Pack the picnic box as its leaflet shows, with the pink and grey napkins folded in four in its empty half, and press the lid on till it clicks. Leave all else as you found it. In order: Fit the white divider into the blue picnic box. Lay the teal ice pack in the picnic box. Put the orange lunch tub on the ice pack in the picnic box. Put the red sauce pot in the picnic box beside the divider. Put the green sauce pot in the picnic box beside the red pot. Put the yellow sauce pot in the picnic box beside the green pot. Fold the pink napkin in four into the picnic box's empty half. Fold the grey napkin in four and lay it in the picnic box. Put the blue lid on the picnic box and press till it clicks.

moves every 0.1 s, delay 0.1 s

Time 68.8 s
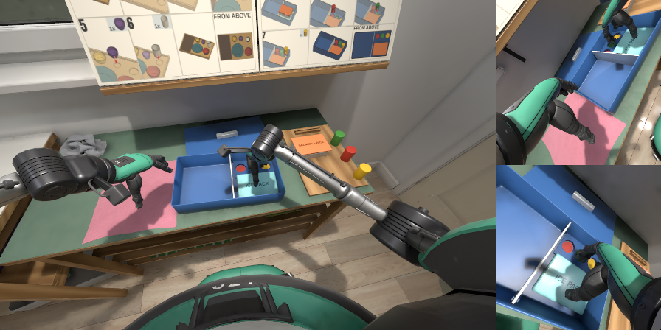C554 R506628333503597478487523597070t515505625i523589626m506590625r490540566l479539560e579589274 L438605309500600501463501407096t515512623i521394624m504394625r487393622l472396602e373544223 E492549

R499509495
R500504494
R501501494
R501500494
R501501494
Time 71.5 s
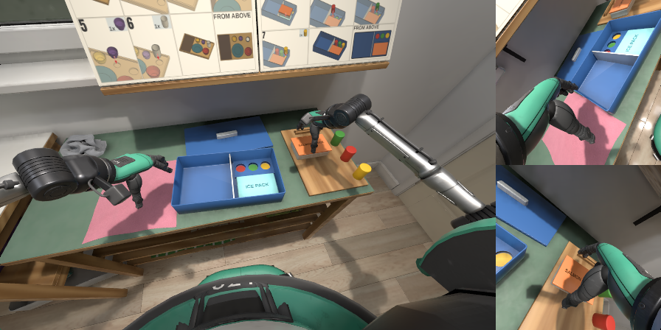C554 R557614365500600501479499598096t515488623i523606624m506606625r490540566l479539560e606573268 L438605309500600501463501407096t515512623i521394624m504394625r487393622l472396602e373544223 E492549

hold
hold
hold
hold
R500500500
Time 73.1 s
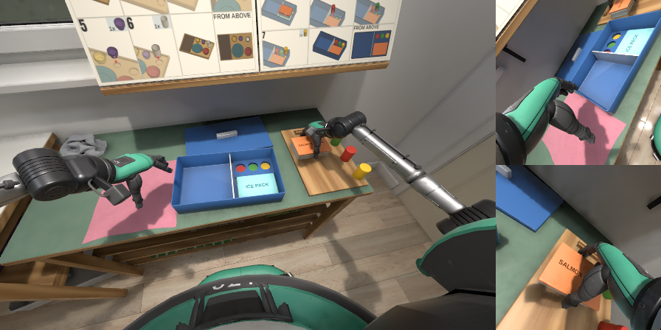C554 R563630371500600502479499598096t515487623i523606624m506606625r490540566l479539560e602577269 L438605309500600501463501407096t515512623i521394624m504394625r487393622l472396602e373544223 E492549

Rt500504501i500497501
Rt500506502i500491501m500494500
Ri500486501m500489500
Ri500489500m500488500
Rt500506501i500501500m500501500
Rt500524504i500495502m500497501r500500498l500500498
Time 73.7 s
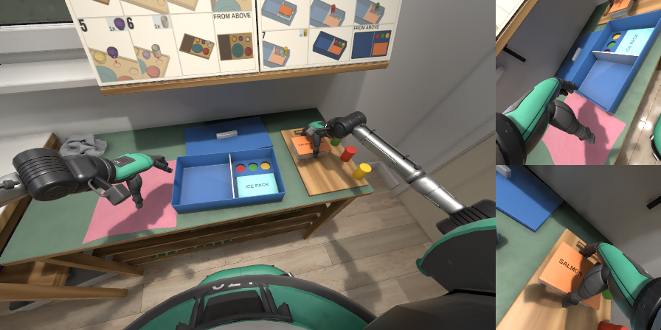C554 R563630371500600502479499598092t515489623i524596625m506596625r490540566l479539560e602577269 L438605309500600501463501407096t515512623i521394624m504394625r487393622l472396602e373544223 E492549

Rt501540503i499486502m500489500r500500497
Rt502545500i498475502m500482499r500500497l501500497
Ri498473502m500481499r500500497
Rt503541498i498472501m500480498r500500497l501500498
Rr500500497l500500498
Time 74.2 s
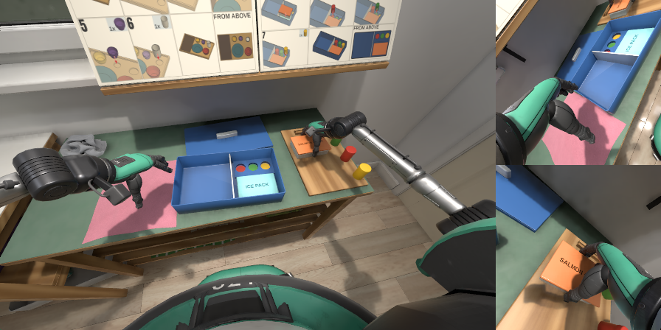C554 R563630371500600502479498598085t515498625i524599625m506597626r490540562l479540557e602577269 L438605309500600501463501407096t515512623i521394624m504394625r487393622l472396602e373544223 E492549

Rr500500497l500500498
hold
Rr500501497l500501498
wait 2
R500489498r499501499l500501498
R500471496
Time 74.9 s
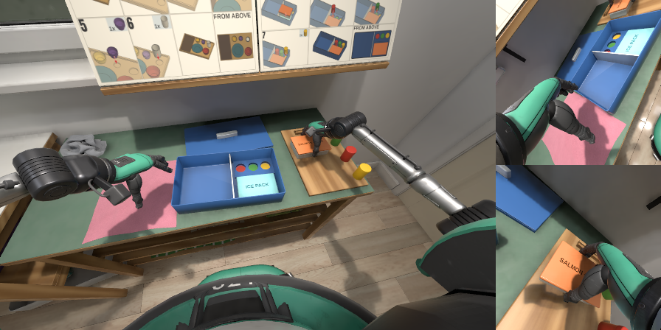C554 R563630371500600502479498598084t515498625i524598625m506596626r491541558l479541553e602577269 L438605309500600501463501407096t515512623i521394624m504394625r487393622l472396602e373544223 E492549

R499457494
R495454490r500501499
R485463483
R472475475500501500500
R463487469500502500500
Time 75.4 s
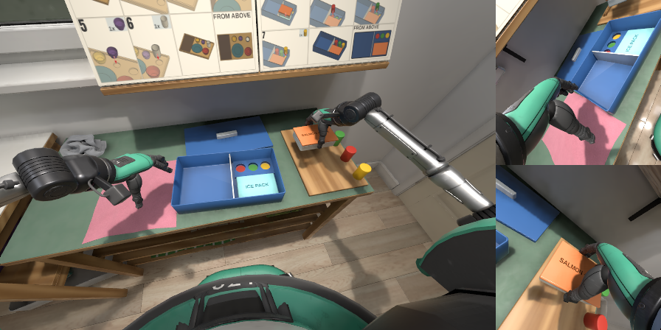C554 R560613366500600502479498598084t515498625i524598625m506596626r490542556l478541551e607572268 L438605309500600500463501407096t515512623i521394624m504394625r487393622l472396602e373544223 E492549

R458494467500502500500
R457497467500502500500
R457499467499502500500
R458499468
R457498468500501500500e483514504
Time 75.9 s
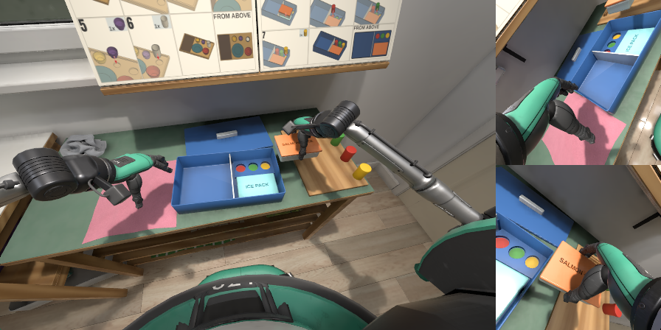C554 R540610349501600502483498599084t515498625i524598625m506596626r490542556l478541551e604577266 L438605309500600500463500407096t515512623i521394624m504394625r487393622l472396602e373544223 E492549

R457498467500502500500e480515505
R457499467e476517506
R456502471499501500500
R454505476
R464505484500500500500
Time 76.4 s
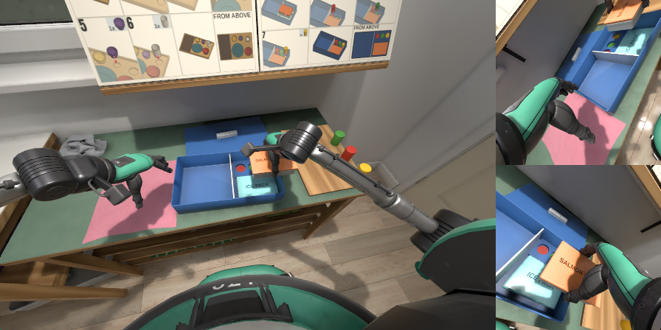C554 R517610333501600502486498599084t515498625i524598625m506596626r490542556l478541551e593586268 L438605309500600500463500407096t515512623i521394624m504394625r487393622l472396602e373544223 E492549

R483503492
R497500498
hold
hold
hold
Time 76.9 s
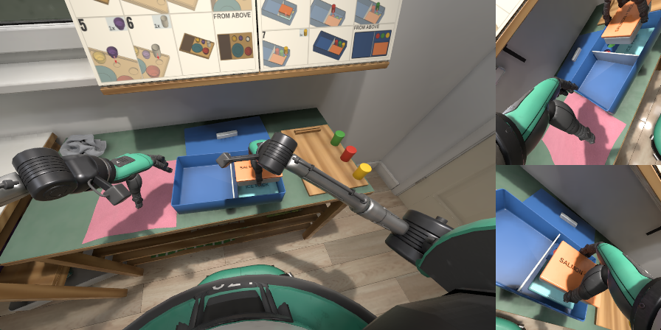C554 R508612328501600502486498599084t515498625i524598625m506596626r490542556l478541551e585589269 L438605309500600500463501407096t515512623i521394624m504394625r487393622l472396602e373544223 E492549

R501507497501500501500
R502516494
R502523494501501501500
R501524497
R500522498t503540498i498472501r500501499
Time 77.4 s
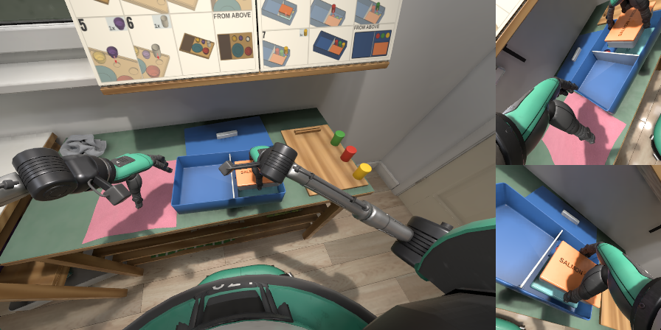C554 R508618327500600503487497599084t515498625i524598625m506596626r490542556l478541551e588590266 L438605309500600500463501407096t515512623i521394624m504394625r487393622l472396602e373544223 E492549

R500520498
R500515498
R501512498t502530500i499479501m499486499
R500506500t500510501i500493501m500495500
R500501502t500499500i500501500m500501500
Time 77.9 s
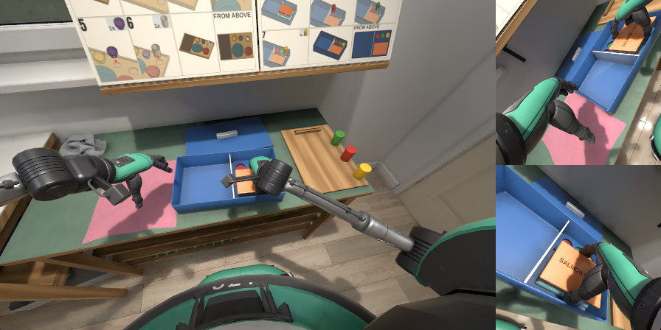C554 R508628326499600503487497599084t515497625i524597625m506595626r490543556l478541551e588591262 L438605309500600500463501407096t515512623i521394624m504394625r487393622l472396602e373544223 E492549

R500500502i500502500m500502500
Rt500500501i500502500m500503500
Rt500500501i500502500m500503500
Rt500497500i499502501m500507500r500499502l500499501
Rt500497499i499502501l501498503
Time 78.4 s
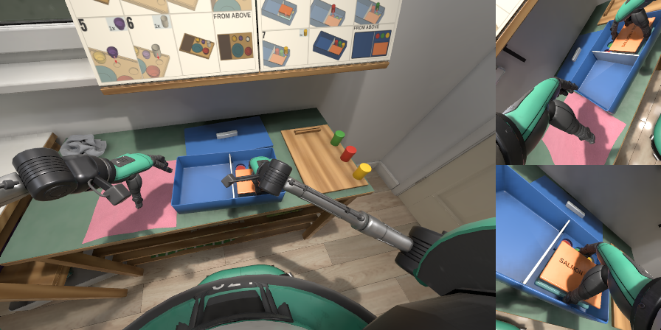C554 R508628327499600503487497599093t515492624i524601625m506598626r490543556l478541551e588592262 L438605309500600501463501407096t515512623i521394624m504394625r487393622l472396602e373544223 E492549

Rt500496499i500503500m500505500r500499505l501498505
Rt500496499r500499503
Rt500495499r500499506
R500498499i500499500m500500499r500499505l500500502
R500483499t500495498r500499505e501496507
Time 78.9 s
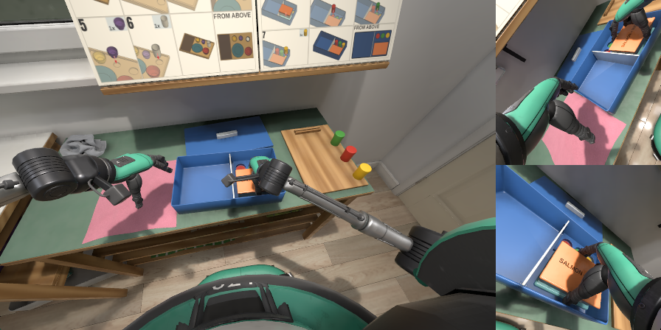C554 R508628327499600503487497599096t515490624i524606624m506605626r490541561l479539556e588592262 L438605309500600500463501407096t515512623i521394624m504394625r487393622l472396602e373544223 E492549

R503467501t500504500m500499499l500500503
R514464507502501500500t500503501m500494500
R527470514504503500500i500503499m500488500
R537480519505505500500m500487500
R543488523506506500500m500488500
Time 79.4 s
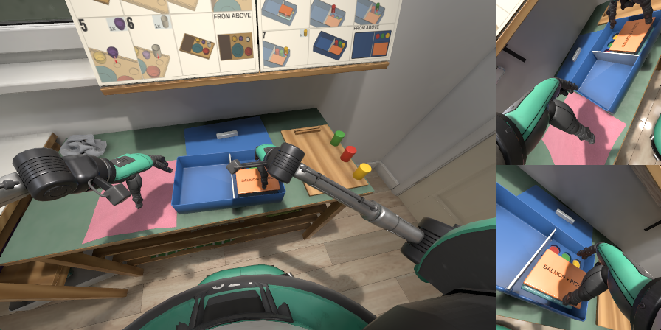C554 R514615330499600506489494599092t515493624i523601626m506598625r490540566l479539559e592588265 L438605309500600501463501407096t515512623i521394624m504394625r487393622l472396602e373544223 E492549

R545491524507506500500m500488500
R545491524507506500500t500509501i500499500m500498500r500500499e529478491
R545491524507506500500t501527502i500489502m500493499r500500497l500500498
R546492524507506500500t500503499i500499499m500496500r500501500l501500500
R547493521507506500500t500500498i501499498r500500501l500500501
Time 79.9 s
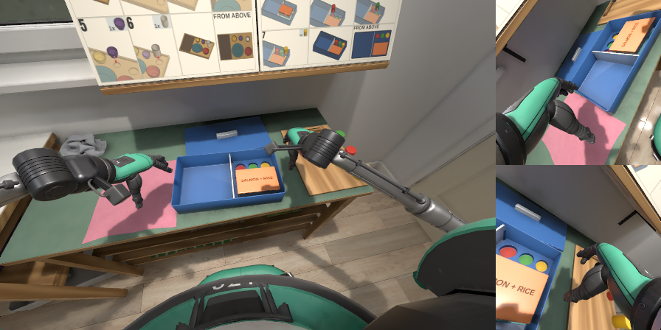C554 R537609343500598518500482598071t515503626i523595627m506585625r490540565l479539559e607577260 L438605309500600500463501407096t515512623i521394624m504394625r487393622l472396602e373544223 E492549

R548495518506505500500t499500498i501502497
R550499514t500509500i501498498
R552502510t500505500i500494499e524460488
R552504508500501500500t500505500i500489500e524453489
R552504506t500501500i500494500
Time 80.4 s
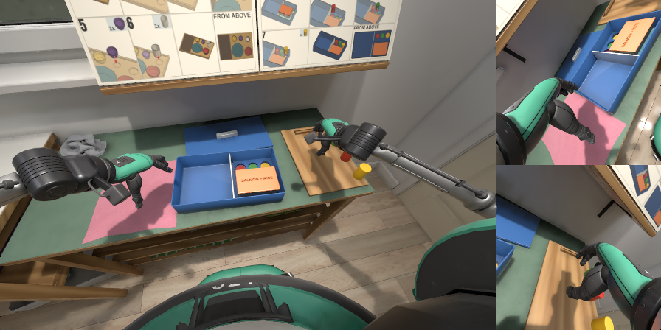C554 R563608352501597525506475597060t515511624i524591626m506580625r490540566l478539560e620562253 L438605309500600501463501407096t515512623i521394624m504394625r487393622l472396602e373544223 E492549

R553505505t501518498i499495500m500492498r500501498l501500498
R551505506t500501500i500499500m500500501r499500500l501500500e508427511
R550505506t500504500i500496500m500499500e499431516
R548503505t499492501i500498500m500504501r500500501l500500501
R532501503
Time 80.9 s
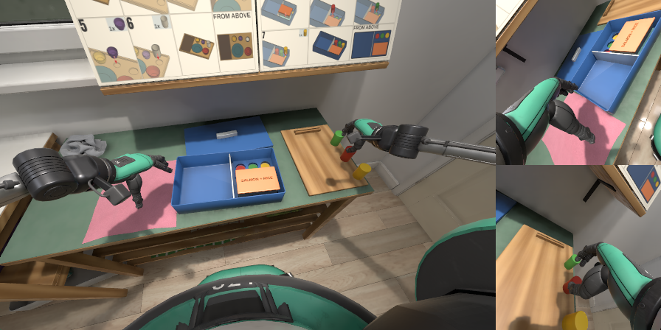C554 R590611355501597525507475596047t515518624i524582626m506578625r490540566l479539559e626529255 L438605309500600501463501407096t515512623i521394624m504394625r487393622l472396602e373544223 E492549

hold
hold
hold
hold
hold
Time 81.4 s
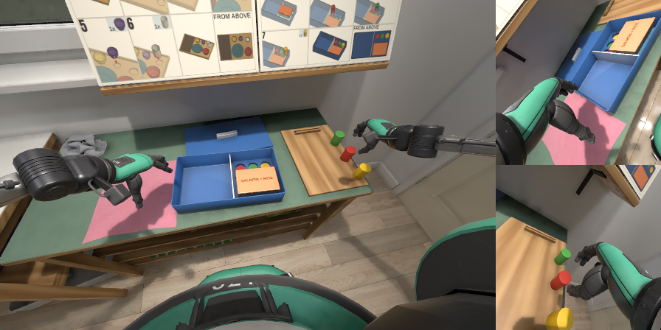C554 R598611356501597525507475596052t515513625i523581626m506580625r490540566l479539560e625524256 L438605309500600501463501407096t515512623i521394624m504394625r487393622l472396602e373544223 E492549

R498512506
R497522511e503567484
R500525508e499568482
R498520505
R499518501
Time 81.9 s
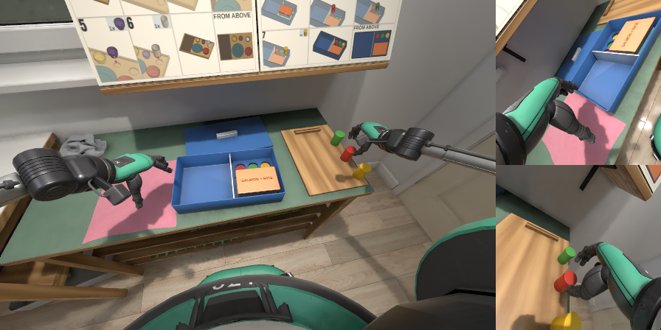C554 R597618359501597525507475597052t515513625i523581626m506580625r490540566l479539560e625543252 L438605309500600500463501407096t515512623i521394624m504394625r487393622l472396602e373544223 E492549

R498516500
R499510500
hold
hold
Rt500504500i500497500m500497500
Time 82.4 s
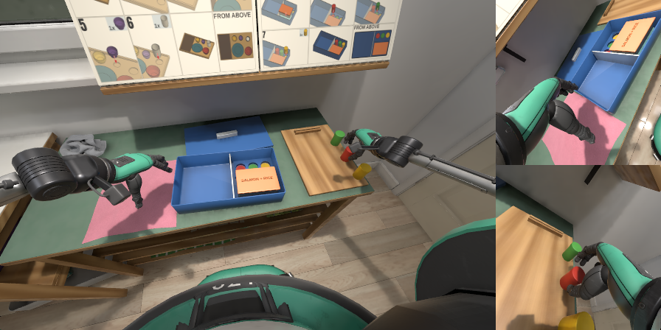C554 R597624360501597525507475596052t515513625i523581626m506580625r490540566l479539560e624552250 L438605309500600501463501407096t515512623i521394624m504394625r487393622l472396602e373544223 E492549

Rt500509500i500492500m500492500
Rt500513500i500488500m500488500
Rt500512500i500487500m500488500
Rt501505499i500497499m500498499l500500499
Rt502519494i499494497m500492496r500500498l500500498
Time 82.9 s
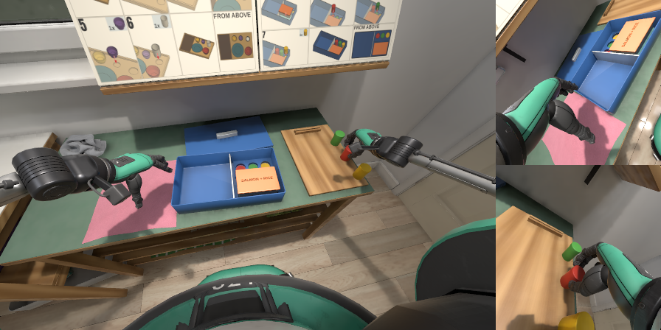C554 R597624360501597526507474596032t515522625i523568626m506571626r490540566l479539560e624552250 L438605309500600501463501407096t515512623i521394624m504394625r487393622l472396602e373544223 E492549

Rt503533487i498488495m499485493r500500497l501500497
Rt504537484i498484495m499481492r500500497
Rt502528490i499487497m500484494r500500497l501501497
Rt501522493i499490498m500486495r500500497
Rr500500497l500500498
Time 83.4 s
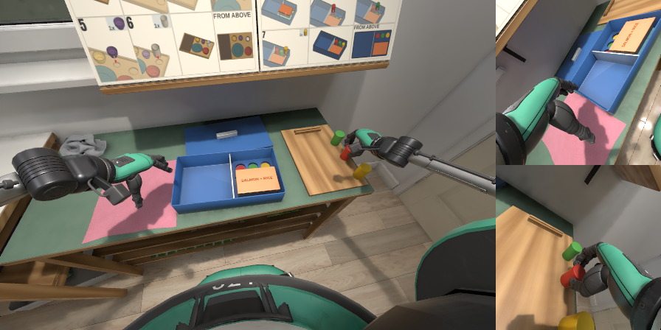C554 R597624360501597525507475596028t516526624i524568625m506572625r490540562l479540556e624552250 L438605309500600500463501407096t515512623i521394624m504394625r487393622l472396602e373544223 E492549

Rt500523492r500500497l500500498
hold
Rr500501497l500501498
hold
R500496500
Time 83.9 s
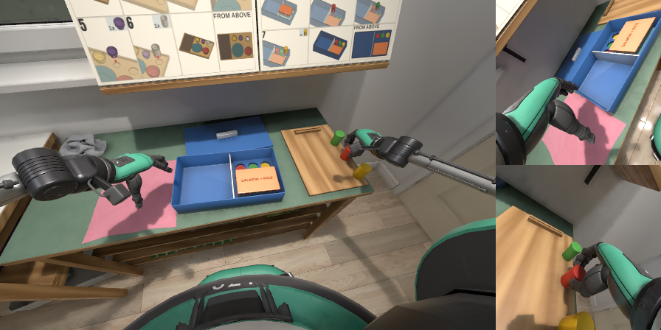C554 R597624360501597525507475596029t515526624i523568625m505571625r490541558l479541553e624552250 L438605309500600500463501407096t515512623i521394624m504394625r487393622l472396602e373544223 E492549

R499481500r499501499l500501499
R496465500
R489457499t501525491i499489497m500485494r500501499l500501499
R480461497r500501499e502446515
R465473495501500500500t501529489i498488496m500483493e500494502
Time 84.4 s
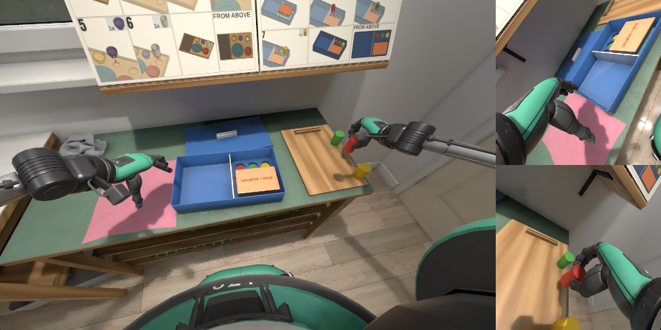C554 R594610359502597526507474596028t515526624i524567625m505571625r490542556l478542551e626539253 L438605309500600501463501407096t515512623i521394624m504394625r487393622l472396602e373544223 E492549

R455486493t502533487i498486496m500481493r500501499e497547490
R449495491501500500500t502534485i498486495m500480492e491567492
R446498492501499500500t502531488i498487496m501482493e484560501
R445499493502499500500t501525491i498491497m501485494e479552508
R444498493t502529490i498489497m500483494e476547512
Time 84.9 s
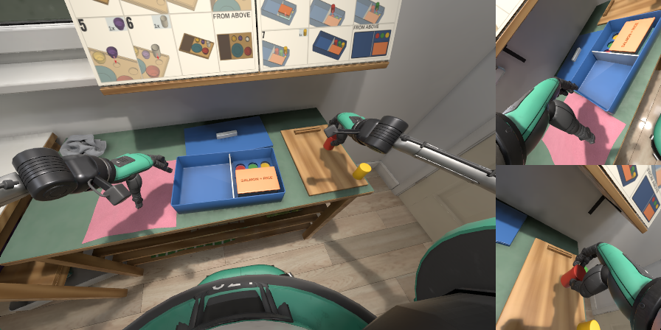C554 R569605356502596528507472596028t515526624i524567624m506571625r490543556l478542551e622555252 L438605309500600501463501407096t515512623i521394624m504394625r487393622l472396602e373544223 E492549

R445499492502500501500t501523492i498492498m500486495e473543514
R446498492t502525491i498491497m500485494
R447499492t502529489i498489496m500483493
R446499492501500500500t503533487i498486496m499481493
R446499492502500500500t503534486i498486496m499480492
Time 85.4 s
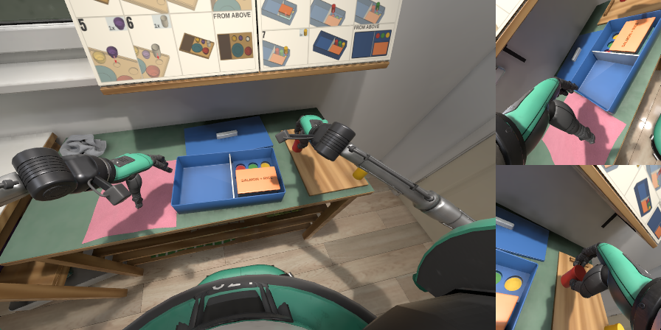C554 R541604352501595530507470595028t514526624i523567624m506571625r490543556l478542551e607577260 L438605309500600500463500407096t515512623i521394624m504394625r487393622l472396602e373544223 E492549

R446499492
R447499492502499501500t503531488i498488496m500482493e460519516
R447500492t502525492i499491498m501485495e460516515
R447501491502500500500t503529490i499489497m501483494e457514514
R448504492t502528490e457512512
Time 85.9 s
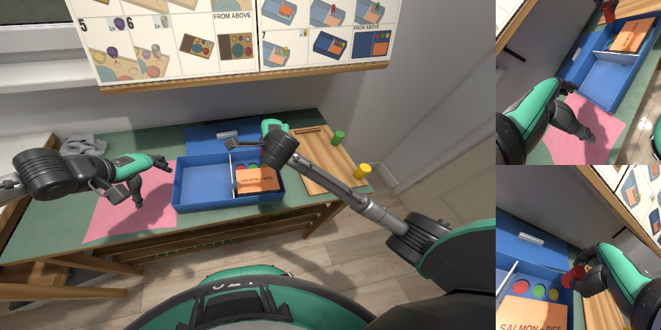C554 R512604347500594533507467594028t514526624i524567625m506572625r490543556l478542551e586590268 L438605309500600501463501407096t515512623i521394624m504394625r487393622l472396602e373544223 E492549

R454513493t503529489
R463523495t503533487i498487496m499481492
R479530497t503529489i498489496m499482493
R493530500t502525491i498491497m499484494
R500520500t503529490i498489497m500482494
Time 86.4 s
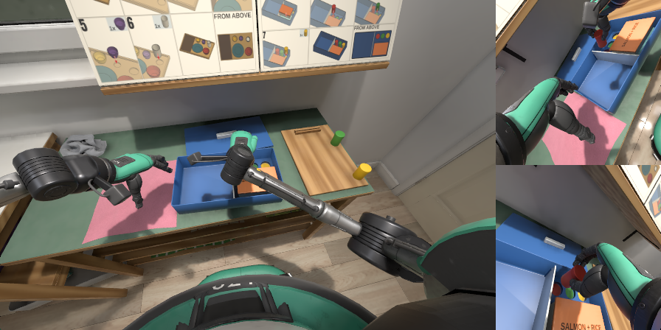C554 R494615345501594534507466594028t514526624i524567624m506571625r490543556l478542551e568595271 L438605309500600500463501407096t515512623i521394624m504394625r487393622l472396602e373544223 E492549

Rt503528490i498490497m500483494
Rt502524492i498492498m500485495
Rt502523493
R500500500
R499505500499500499500
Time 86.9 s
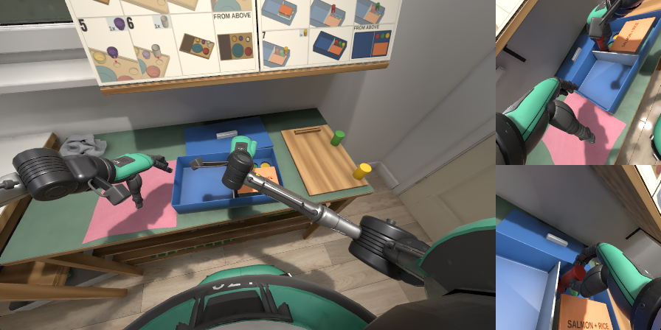C554 R494618345501594534507466594029t514526624i523567624m506572625r490543556l478542551e568596269 L438605309500600501463501407096t515512623i521394624m504394625r487393622l472396602e373544223 E492549

R498510500498500498500
R498512500498500499500
R499511500
R500509500
R500506500
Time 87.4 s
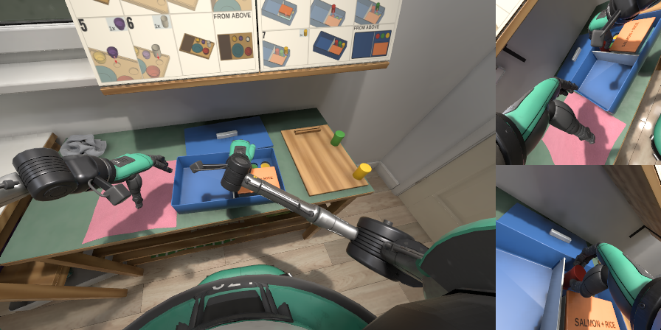C554 R493623345502595532507468595029t514526624i523567624m506571625r490543556l478542551e567596269 L438605309500600500463501407096t515512623i521394624m504394625r487393622l472396602e373544223 E492549

R500504499e501499502
R500503498
R500503498
R500504499t502525491i499490497m500484494
Rt503529489i498488497m500482493
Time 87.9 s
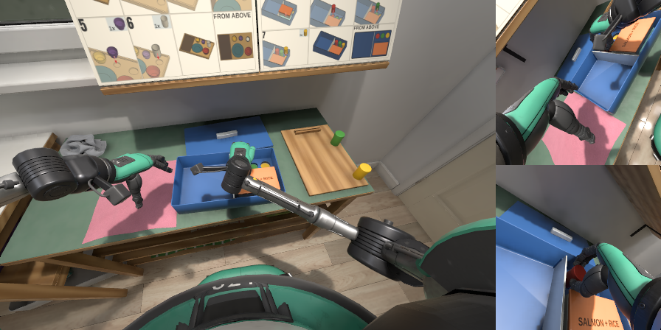C554 R493625345502595532507468595028t514526624i523567624m506572625r490543556l478542551e568596269 L438605309500600501463501407096t515512623i521394624m504394625r487393622l472396602e373544223 E492549

Rt504532487i498486496m500480492
Rt504534486i498485495m500479491
hold
Rt504533486
R501500499
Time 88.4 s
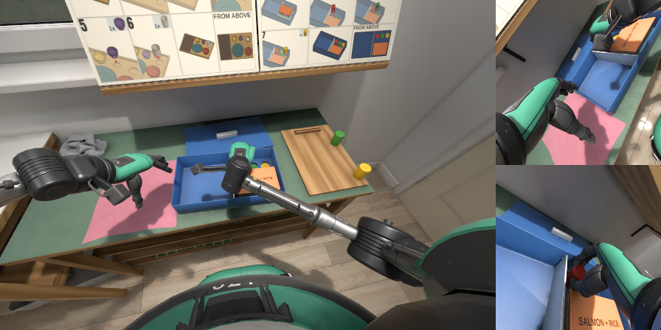C554 R493625345502595531507469595028t514527624i524567624m506572625r490543556l478542551e568596269 L438605309500600501463501407096t515512623i521394624m504394625r487393622l472396602e373544223 E492549

R501496499
R500493500
R500492500t503527490i498490497m500483493
R500494500t502523493i498492498m500485495
hold
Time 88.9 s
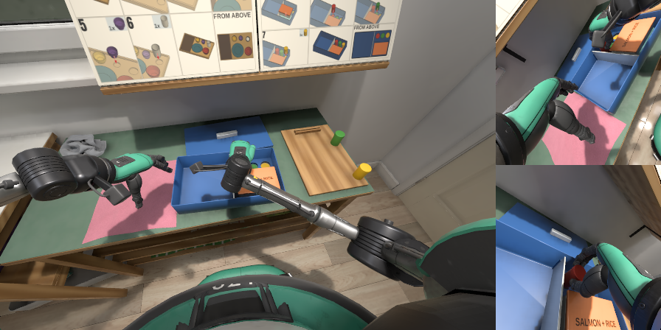C554 R493623345502595531507468595028t515526624i524567624m507571625r490543556l478542551e568596269 L438605309500600501463501407096t515512623i521394624m504394625r487393622l472396602e373544223 E492549

hold
hold
R501503503501500499500
R502507505502500498500
R502508504502500498500
R501506502
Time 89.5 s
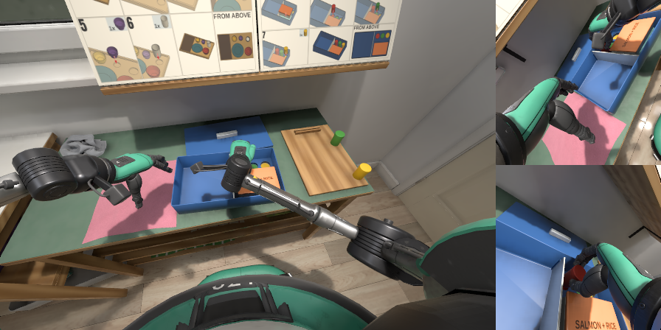C554 R494624346504594533506467594029t515526624i524567624m507571625r490543556l478542551e567596269 L438605309500600501463501407096t515512623i521394624m504394625r487393622l472396602e373544223 E492549

R500504499
R501504498
R501505498t502528490i498490497m499483493
R501506499t503531488i498488497m499481493
Rt504535486i498486496m499480492
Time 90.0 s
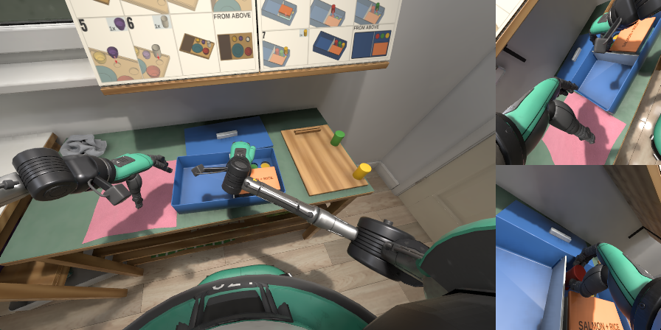C554 R494625346504594534506465594028t515526624i524567624m506571624r490543556l478542551e568596269 L438605309500600501463501407096t515512623i521394624m504394625r487393622l472396602e373544223 E492549

R501506499
Rt503534486m500480492
hold
R501505500
R501502500
R501499500
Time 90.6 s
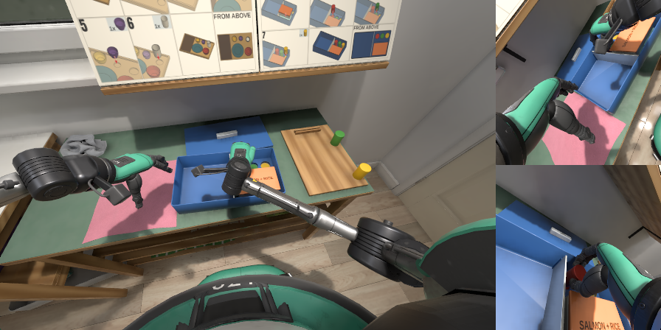C554 R494626346504594535506465594027t515527624i524567624m506571624r490543556l478542551e568596269 L438605309500600501463501407096t515512623i521394624m504394625r487393622l472396602e373544223 E492549

R501496500
R501493500t502531488i498488497m500481493
Rt501523492i498492498m500485495
R500497500
hold
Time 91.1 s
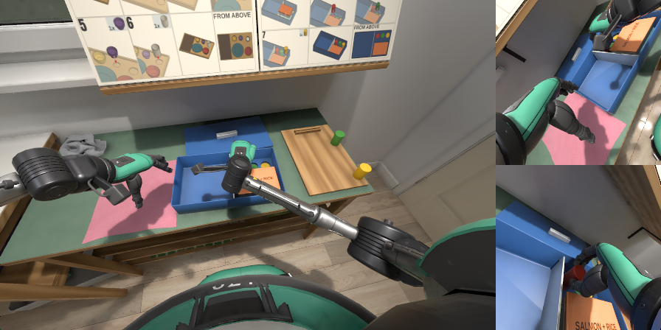C554 R494624346504594534506466594028t515526624i523567625m506571624r490543556l478542551e568596269 L438605309500600500463501407096t515512623i521394624m504394625r487393622l472396602e373544223 E492549

hold
R498501500496500500500
R497502500494500499500
R498502501495500499500
R500503500
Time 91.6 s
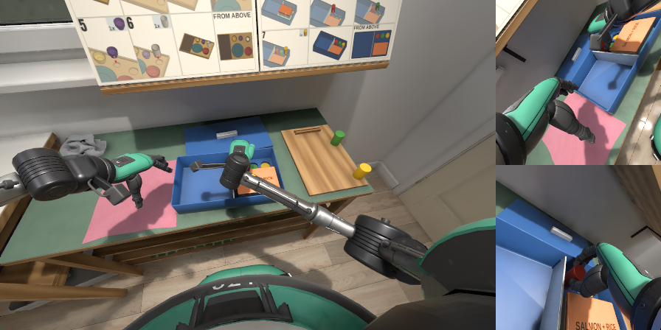C554 R493624346505596529506471596028t515526624i523567625m505571624r490543556l478542551e566596270 L438605309500600501463501407096t515512623i521394624m504394625r487393622l472396602e373544223 E492549

R501504499
R501504497
R501504498
R500504500t501527491i499490497m501483494
R500504500t501531488i498487496m500481492
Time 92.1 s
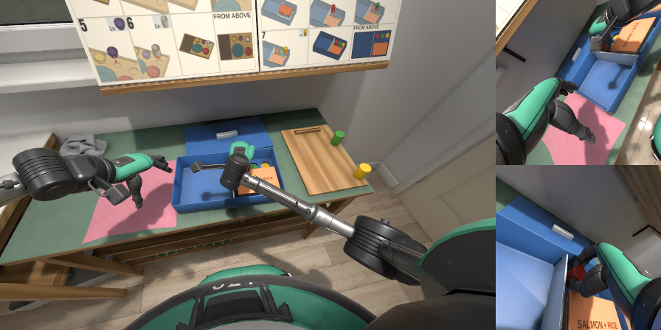C554 R493626346505596528506472596028t515526624i523567625m505571625r490543556l478542551e566596270 L438605309500600501463501407096t515512623i521394624m504394625r487393622l472396602e373544223 E492549

Rt502534486i498486496m500480492
hold
hold
R501499501e502498503
R501496501e502498504
R500493501t502531488i498488496m500481492e501498503
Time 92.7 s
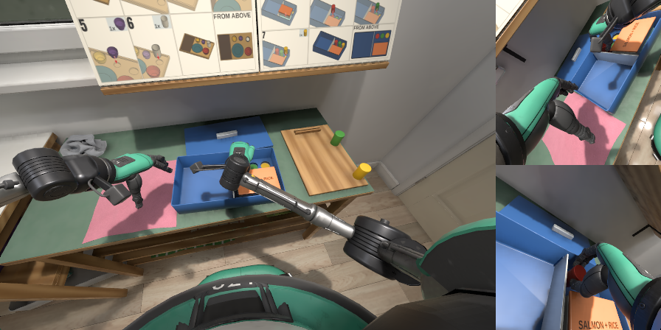C554 R493626345505596528506472596028t514526624i523567625m505571624r490543556l478542551e566596270 L438605309500600501463501407096t515512623i521394624m504394625r487393622l472396602e373544223 E492549

R500492500t501523492i499492497m501485494
R500493500i499492498
hold
Rm500485495
hold
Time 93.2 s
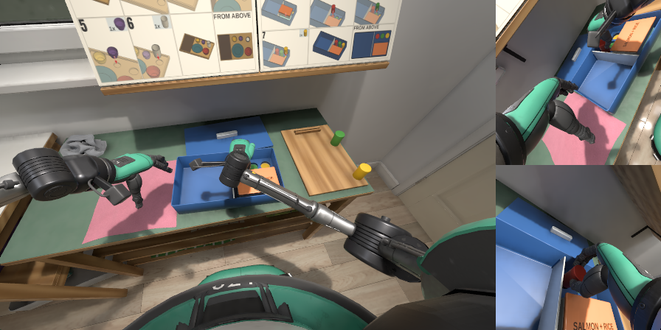C554 R493623346505596527506472596028t514526624i524567625m507571624r490543556l478542551e566595271 L438605309500600501463501407096t515512623i521394624m504394625r487393622l472396602e373544223 E492549

R500500500
R500502500501500502500
R500505500502500503500
R500505500502500502500
R500504500
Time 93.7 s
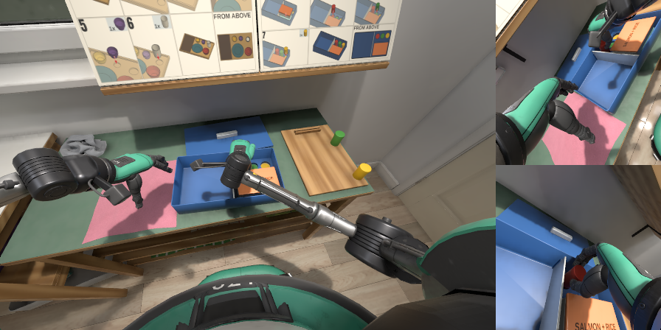C554 R493624346503596529506471596028t514526623i524567625m507572624r490543556l478542551e567596270 L438605309500600500463501407096t515512623i521394624m504394625r487393622l472396602e373544223 E492549

R500503499
R500503498
R500503498
R500504500t503523493
Rt503525492i498491497m499484494
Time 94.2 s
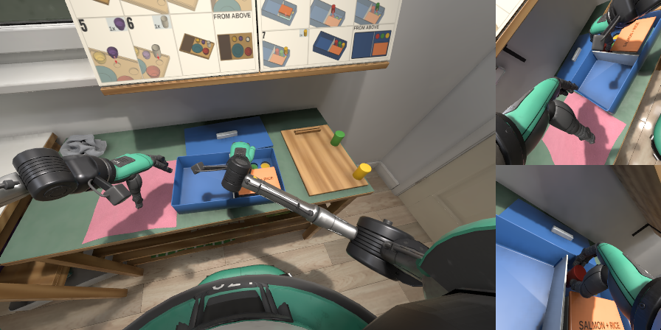C554 R493626345502595530507470595028t514526623i524567625m507572624r490543556l478542551e567596269 L438605309500600501463501407096t515512623i521394624m504394625r487393622l472396602e373544223 E492549

Rt504529490i498489497m499482493
Rt504533487i498487496m499480492
Rt504535486i498486496
Rt503527491i498490497m500485495
Rt501509498i499497499m500495498
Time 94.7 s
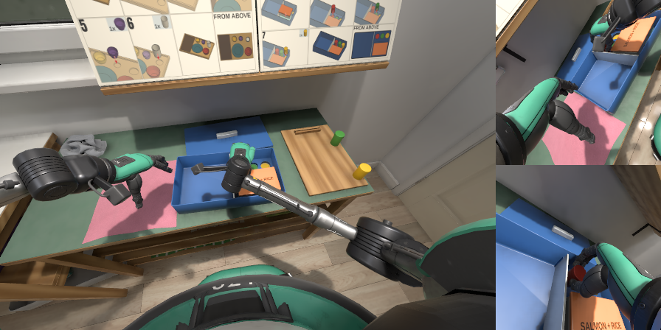C554 R493626345502595530507470595028t515526624i523566625m506571624r490543556l478542551e567596269 L438605309500600501463501407096t515512623i521394624m504394625r487393622l472396602e373544223 E492549

Rt500499500i500501500m500501500
Rt500499500i500502500
Rt500499500i500502500m500502500
Rt500499499i500502500m500503500
Ri500502500m500504500
